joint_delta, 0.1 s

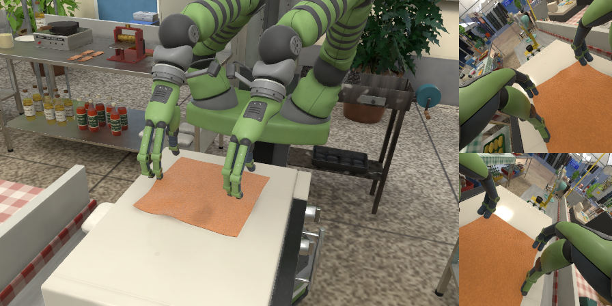R joints -56 67 -78 75 -126 -44 165, 773 -62 327, -1 0 -100, 100 -4 -1, 80, tips 15 -7 144, 23 88 144, 6 89 144. L joints -15 41 0 75 -37 37 27, 784 102 326, -1 0 -100, -99 11 1, 80, tips 15 7 144, 23 -88 143, 6 -89 144. Torso joints 502. Camera 1397 217 722, -85 -20 -48, -26 97 5

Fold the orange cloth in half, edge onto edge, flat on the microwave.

R499504506509506511495501t500500500i500500500m500500500 L501505498504496493498500t500500500m500500500
